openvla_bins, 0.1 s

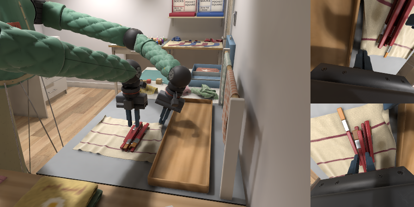R -84 78 973, 4 93 37, 97 6 -25, 19. L 30 73 1057, -32 85 42, -92 -38 7, 2. Base. Camera 494, -1 -93 -38

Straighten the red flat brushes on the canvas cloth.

128 123 141 126 129 124 52 128 128 128 128 128 128 13 128 128 128
